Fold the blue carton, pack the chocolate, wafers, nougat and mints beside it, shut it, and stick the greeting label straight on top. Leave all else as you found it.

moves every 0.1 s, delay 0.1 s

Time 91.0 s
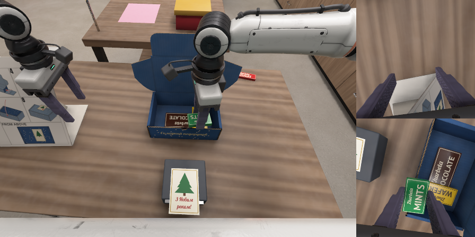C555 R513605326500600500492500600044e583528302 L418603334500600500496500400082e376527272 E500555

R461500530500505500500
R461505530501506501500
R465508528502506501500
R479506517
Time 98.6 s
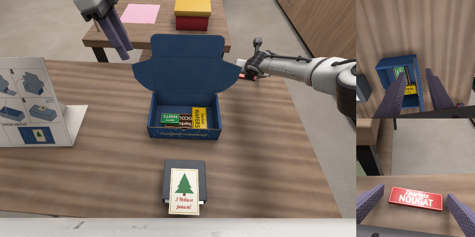C555 R578632412518572567596500474128e580549301 L460576368526596495504504600040e416524302 E500555

hold
hold
R500500500500500500478
hold
hold
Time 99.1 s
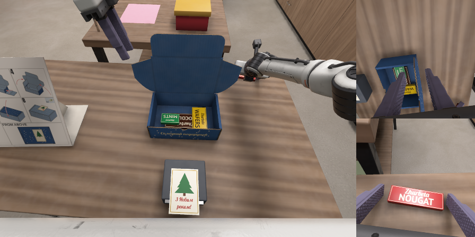C555 R578633412518572567596500474128e579550301 L460576368526596495504504600040e416524302 E500555

hold
hold
hold
R500497500500500500497
R501486500
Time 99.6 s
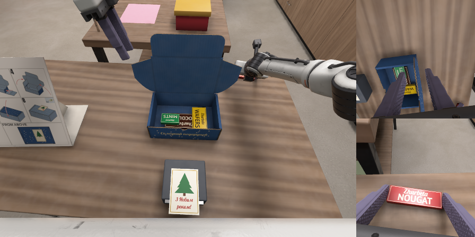C555 R578633412518572567596500474108e579550301 L460576368526596495504504600040e416524302 E500555

R505473499
R512463490e531465495
R516461478e544463487
R509468465500499500500e549469478
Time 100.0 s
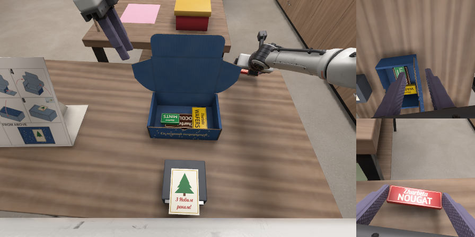C555 R581621409519571567596500474108e592537299 L460577368526596495504505600040e416524302 E500555

R497477455500498501500e545477475 Le500498500
R489483450500497501500
R486488448499497500500
R484490448499497500500
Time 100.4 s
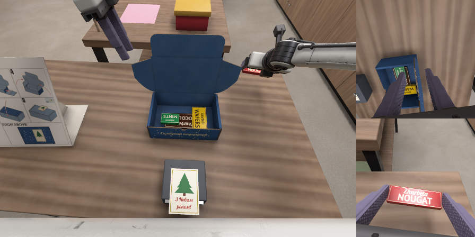C555 R580612392516571568597500476108e606530290 L460577368526596494504505600040e416523302 E500555

R484490449499497500500
R484490449500497500500
R483491449500497500500
R478492451499497500500e511495487
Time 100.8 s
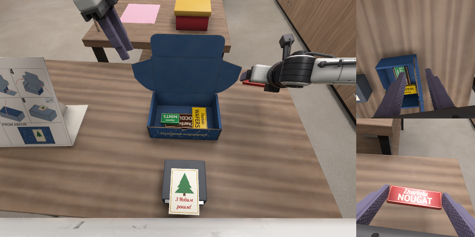C555 R573607367513571569598500481108e619526278 L460576368526596494504505600040e416523302 E500555

R471493455499497500500e502494497
R461496465499497500500
R453500476499497500500
R448503486499497500500
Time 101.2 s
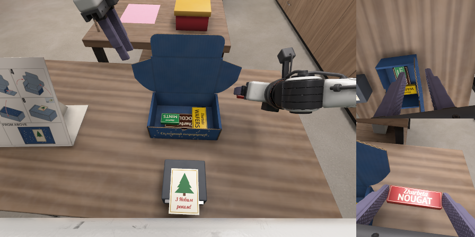C555 R559604350510572569599500486108e615525282 L460576368526596495504504600040e416523302 E500555

R445503493500497500500
R444504496500497500500
R445504496500497500500
R445503496500497500500e453505526
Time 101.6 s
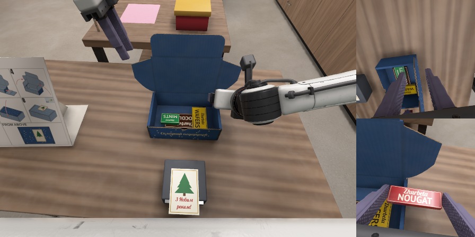C555 R538605347507572569599500490108e602527293 L460576368526596495504504600040e416523302 E500555

R445503497500497500500e453504522
R445503497500496500500e452507518
R449503496e456509514
R469502497500498501500e473504506
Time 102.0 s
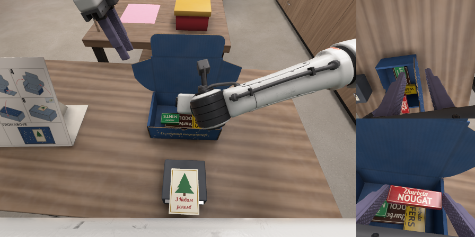C555 R514607345504572569600499494108e581531303 L460577368526596495504504600040e416524302 E500555

R490501499
hold
hold
R498522500500500500500
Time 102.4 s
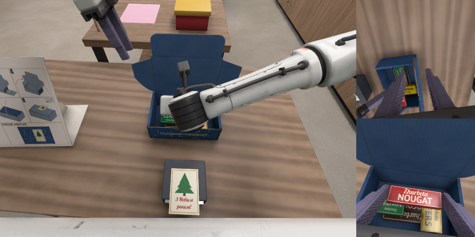C555 R506607344503572569600500496108e574531305 L460576368526596495504504600040e416523302 E500555

R496543500500501500500
R497539500
R499523500
R500515499
